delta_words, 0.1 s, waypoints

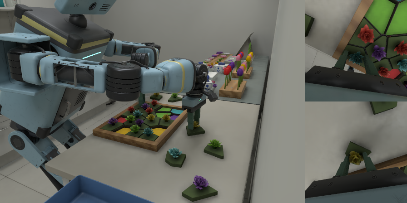R 149 398 792, 0 100 -1, -61 0 -79, 40. L -69 386 1037, -1 100 0, -14 0 -99, 48. Base. Camera 432, -1 35 94, 100 4 0

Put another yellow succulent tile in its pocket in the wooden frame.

R up 10 tipaway 0 close 2 L up 15 tipaway 0 B500500500
